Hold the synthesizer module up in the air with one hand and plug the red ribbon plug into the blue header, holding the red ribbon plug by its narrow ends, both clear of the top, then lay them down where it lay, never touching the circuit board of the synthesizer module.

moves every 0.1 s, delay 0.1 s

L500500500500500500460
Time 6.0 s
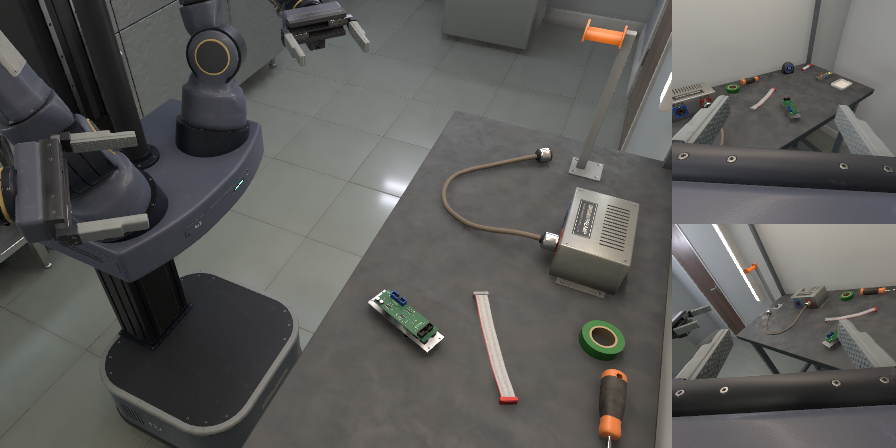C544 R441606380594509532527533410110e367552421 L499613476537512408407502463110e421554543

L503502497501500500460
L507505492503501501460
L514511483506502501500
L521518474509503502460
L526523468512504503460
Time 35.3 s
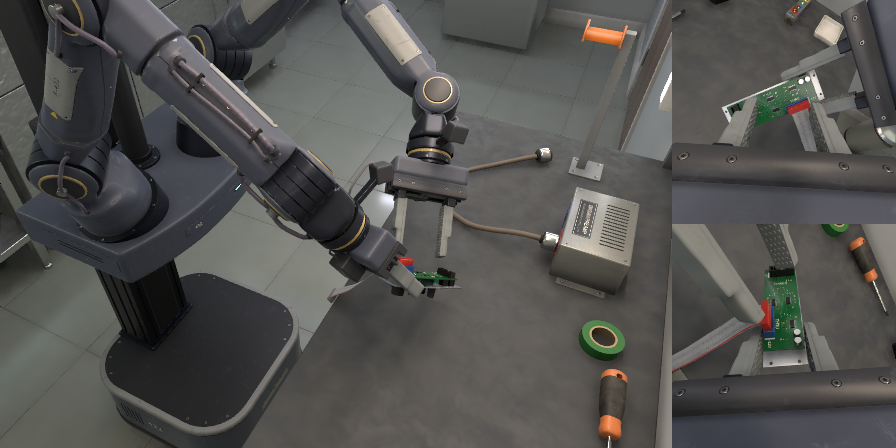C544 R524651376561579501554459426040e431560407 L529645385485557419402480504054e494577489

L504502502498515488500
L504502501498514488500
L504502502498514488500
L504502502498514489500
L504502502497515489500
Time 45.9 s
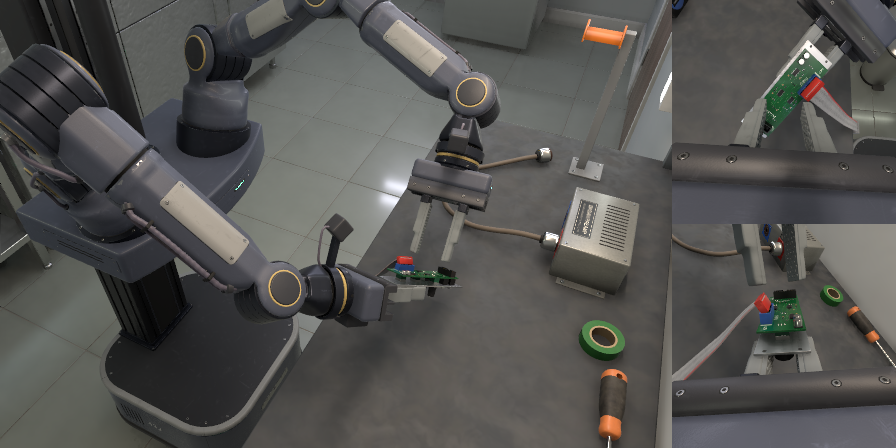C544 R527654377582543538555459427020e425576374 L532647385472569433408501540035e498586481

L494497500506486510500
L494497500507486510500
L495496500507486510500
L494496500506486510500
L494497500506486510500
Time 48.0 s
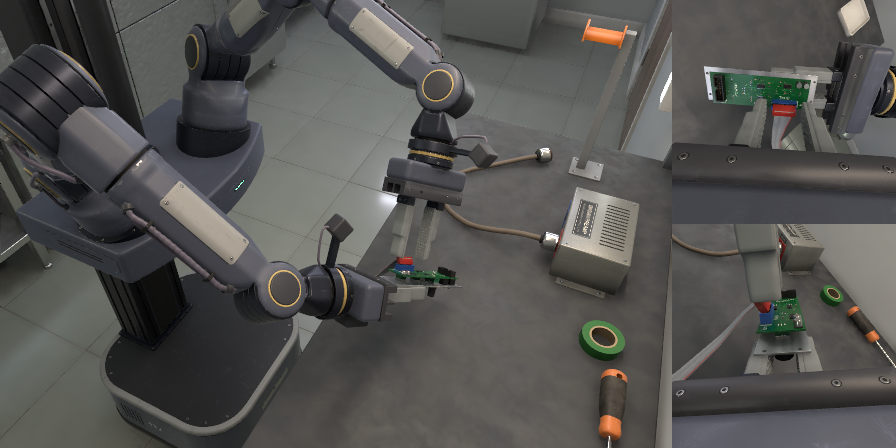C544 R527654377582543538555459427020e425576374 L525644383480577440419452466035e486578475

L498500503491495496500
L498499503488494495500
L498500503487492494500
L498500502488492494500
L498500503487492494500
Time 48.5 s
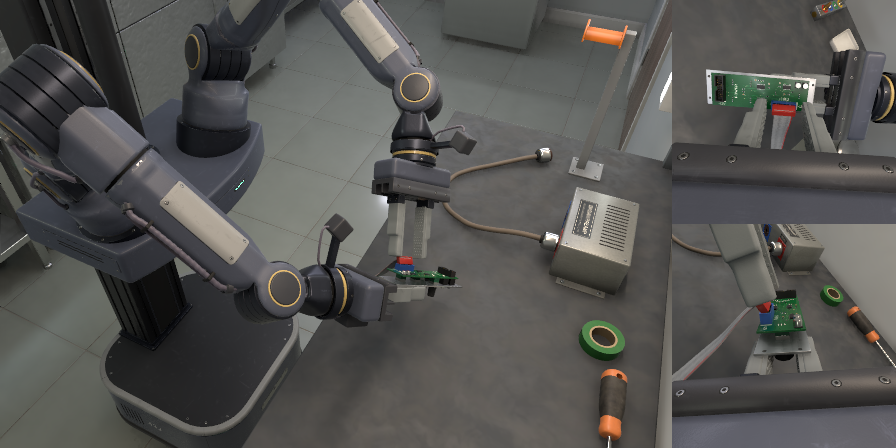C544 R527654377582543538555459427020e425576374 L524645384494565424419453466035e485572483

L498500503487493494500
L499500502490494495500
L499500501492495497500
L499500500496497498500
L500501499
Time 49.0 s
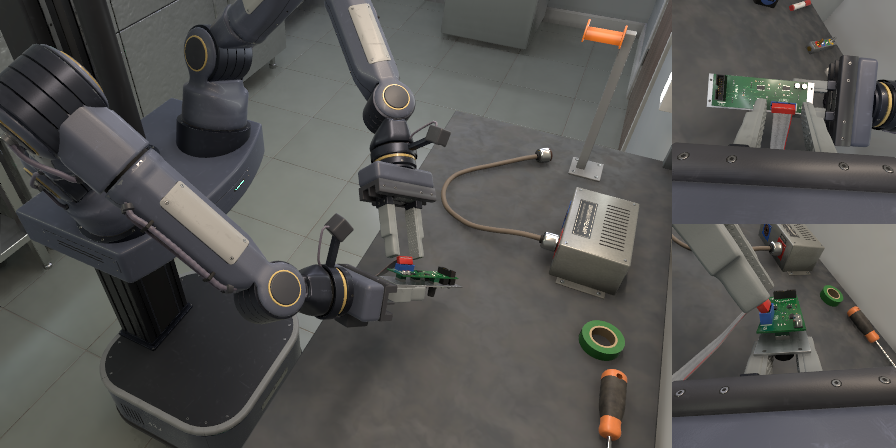C544 R528654377582543538555459427020e425576374 L524645384508550414419453465035e495574496

hold
hold
hold
L499499501499500500465
hold
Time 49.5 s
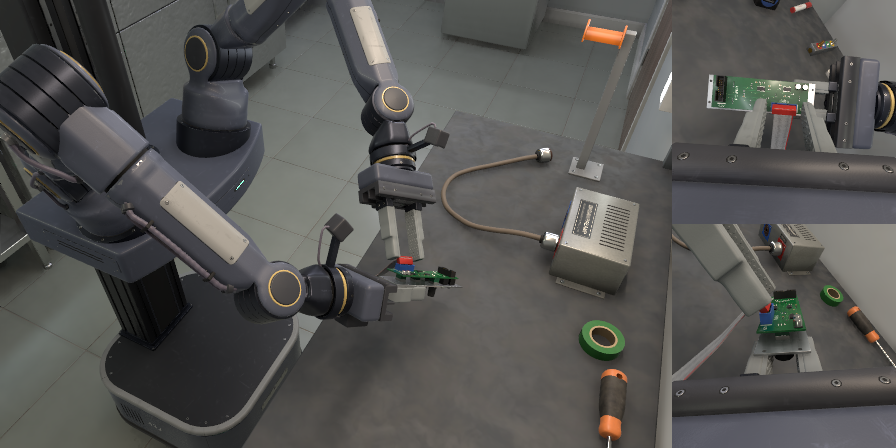C544 R527654377582543538555459427020e425576374 L524646383508550414418454465035e496575497

hold
hold
hold
hold
hold
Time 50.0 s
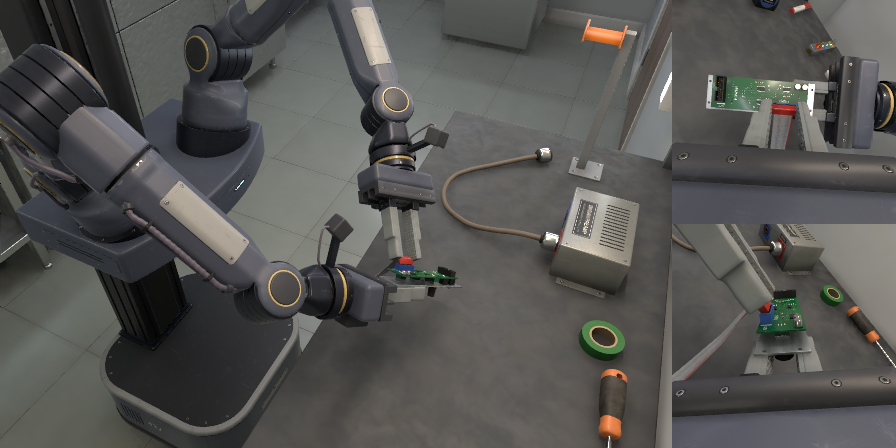C544 R527654377582543538555459427020e425576374 L524646383508550414418454465024e496575497

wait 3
L499500500502501501500
L499500500505503502500
L499500499509505503500
L499500499512507505500
L499500499514508506500
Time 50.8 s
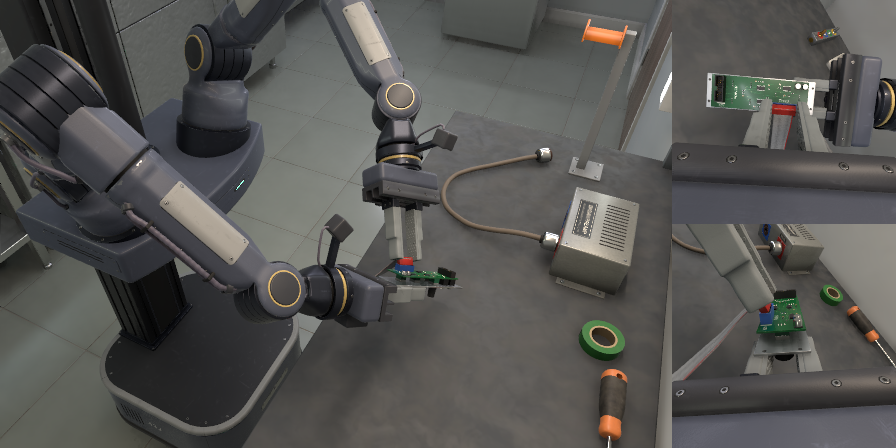C544 R527654377582543537555459427020e425576374 L524646383501558418418453466024e490572491

L499501499514508506500
L499501499514508505500
L499501499514508505500
L499502498510506505500
R499498502500500500500 L499503498507504504500
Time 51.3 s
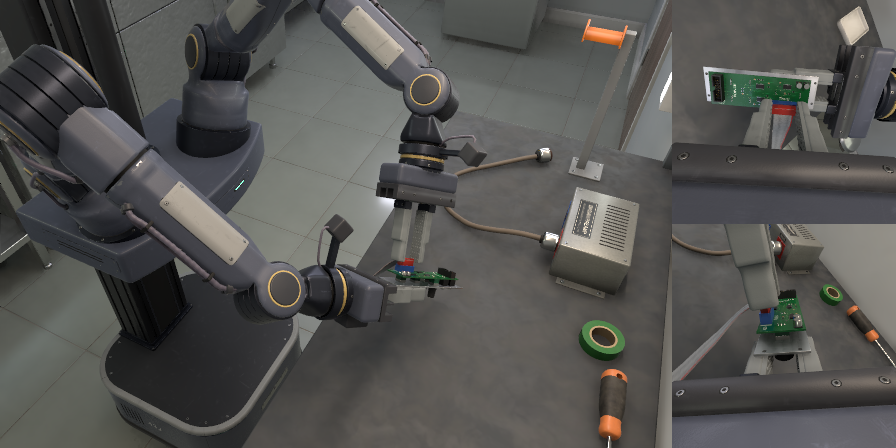C544 R527654376582543537555459427020e425576374 L524646383485575435418454466024e484575476

L498504497
L498506497
L497507496499500500500
L497508495
L497509495498500500500
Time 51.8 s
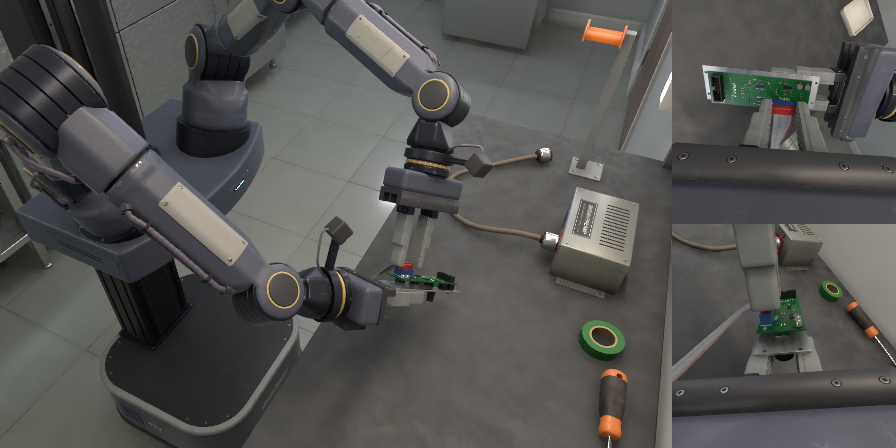C544 R527655375582544536554459427020e425576374 L524647381480578440419453466024e485579472

L497510494
L497511494
L496511494499499500500
L496511494
hold
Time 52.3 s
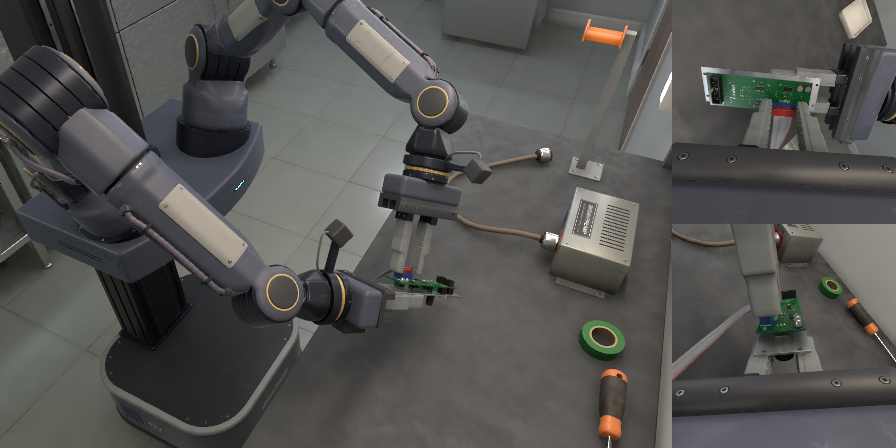C544 R527656375582545535554459427020e425576374 L523649380480576439419452466025e485580472

hold
hold
L496509496
L496510495
L496510495500500501500
L496510495500501501500
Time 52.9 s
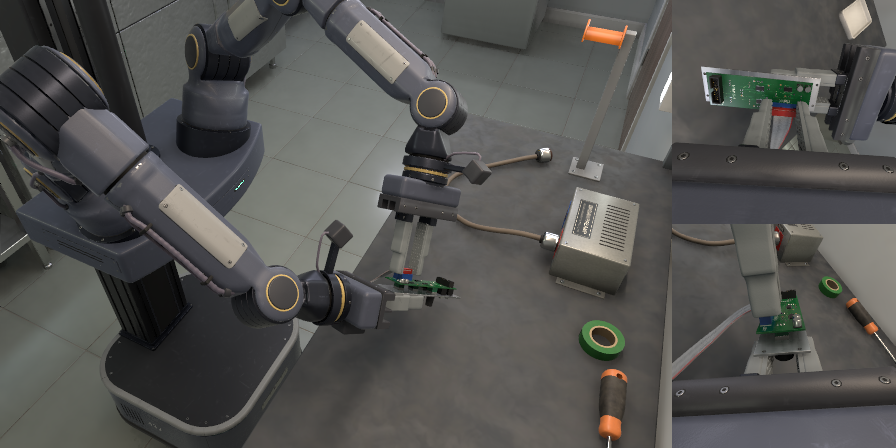C544 R527656374582545535554458427020e425576374 L523649380480576438419452467024e485580472

L496510495
L496510495
L496510495
hold
hold
L497508497
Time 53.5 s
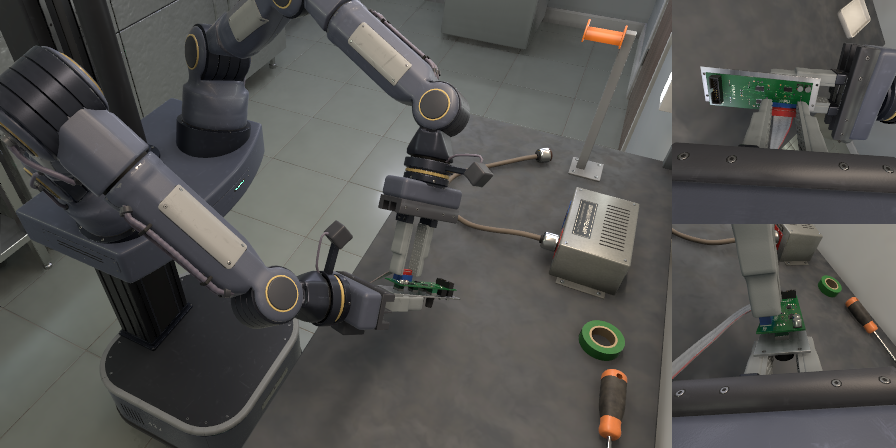C544 R527657374582545535554458427020e425576374 L523649379479576439419451467024e486581472

L497506498501500500500
L498504500
L498501501501500499500
L499499503501500499500
L499497504502500499500
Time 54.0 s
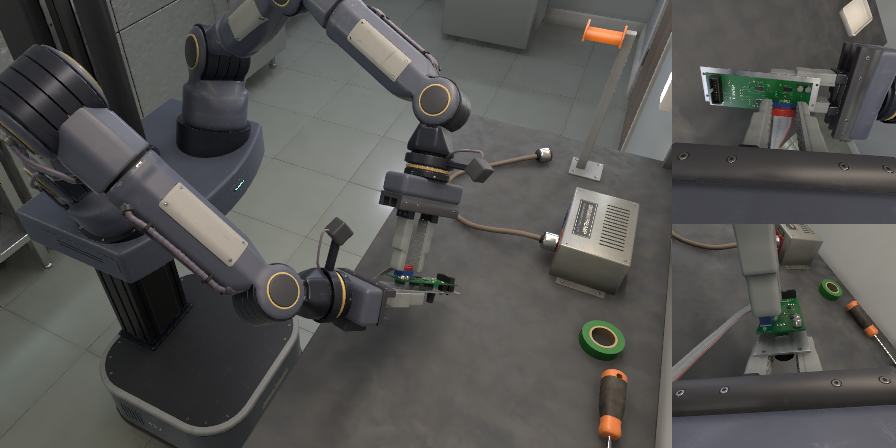C544 R527655375582544536554458427020e425576374 L524648381480577440419453466024e485580472

L500496504
L500497503
L500498502500500500500
L500498502500500500510
L499499502500500500506
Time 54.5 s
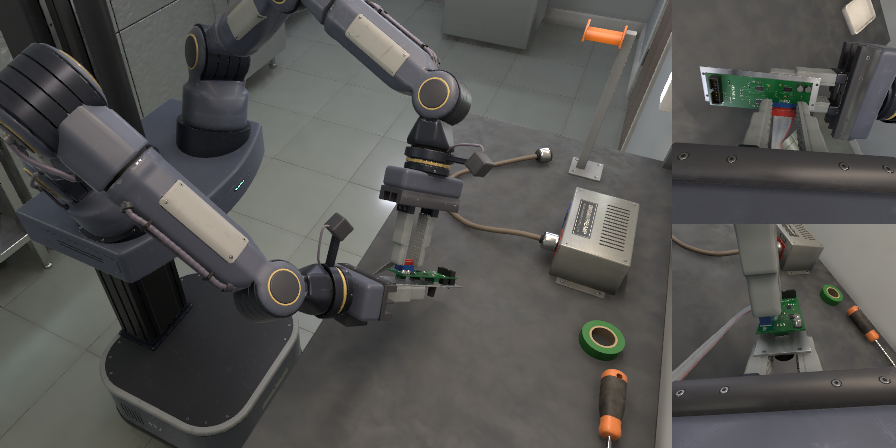C544 R527654377582543537555459427020e425576375 L524646382480579442419454465024e484579472

hold
hold
L500498501
hold
L500498503
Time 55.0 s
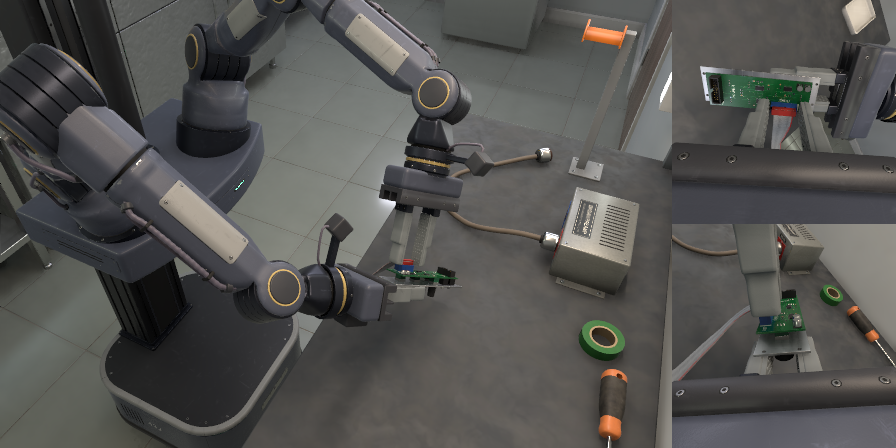C544 R527654377582543537555459427020e425576375 L524646382480579442419454465030e484579472

L500497503
L500496503
hold
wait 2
L499500501
L499500501500500500470
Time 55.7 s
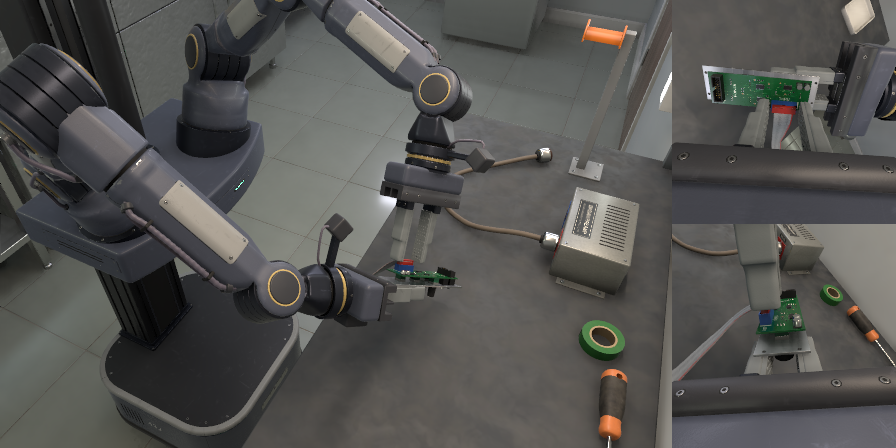C544 R527654377582543537555459427020e425576375 L524645382480579442419454465030e484578473

L499500501
hold
hold
hold
hold
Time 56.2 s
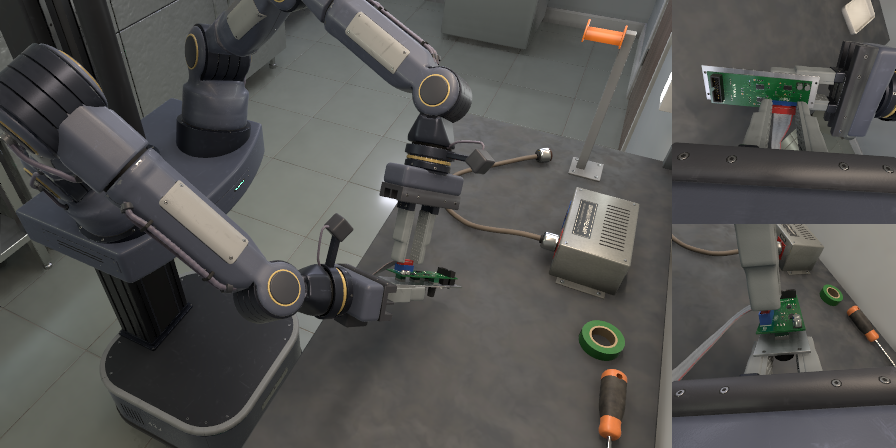C544 R527654377582543537555459427020e425576375 L524646382480579442419454465024e484578473

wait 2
L499501500499500500500
L498503498
L498506496499500500500
L497508495498500501500
L497511494
L496512493499500500500
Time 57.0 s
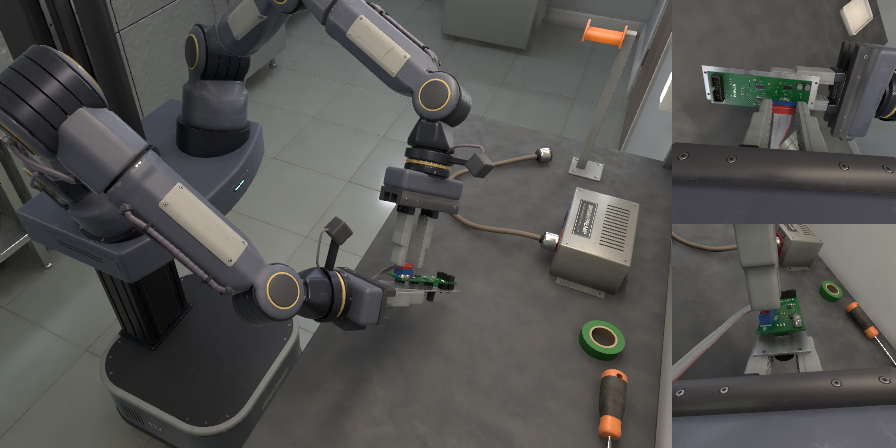C544 R527655375582544536554459427020e425576374 L524647381480578441419453466024e485579473

L496512492499500500500
L495512493
L496511494
L496510495500500500500
hold
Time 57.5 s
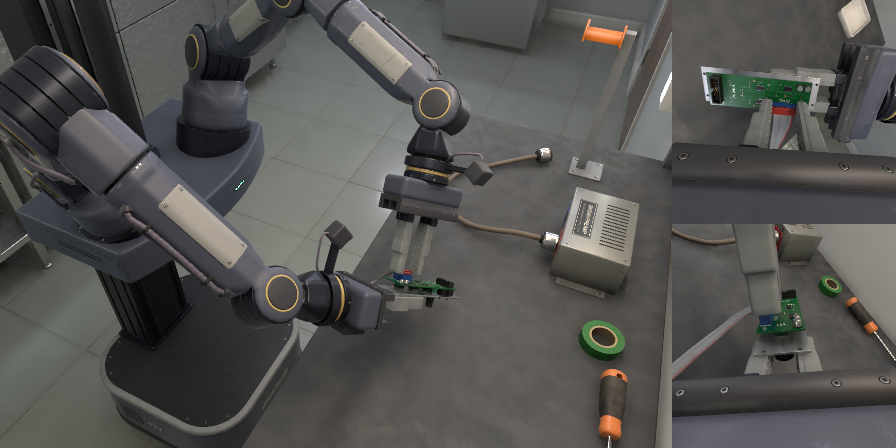C544 R527657374582545535554458427020e425576374 L523649379479576439419451467024e486581472

hold
L497508497
L497506499
L498502501
L499499503501500500500
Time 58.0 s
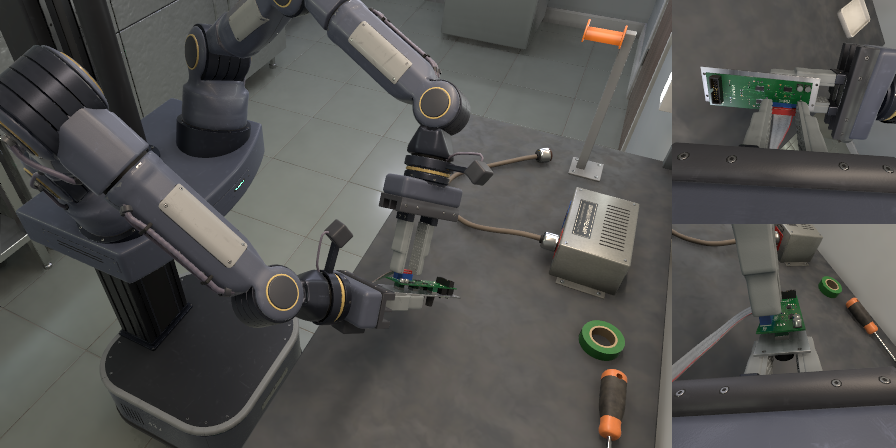C544 R527656374582545535554459427020e425576374 L523649380479576439419451467024e486580472

L500497505502500500500
L500496505502500499500
L500496505
L500496504
hold
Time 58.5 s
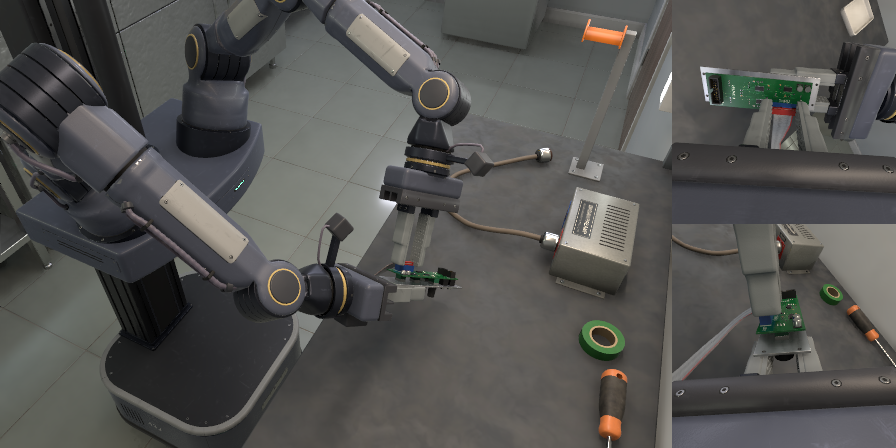C544 R527654377582543537554459427020e425576375 L524647382480578441419453466024e485579473

hold
L500498502
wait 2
L500499502
hold
L499500501
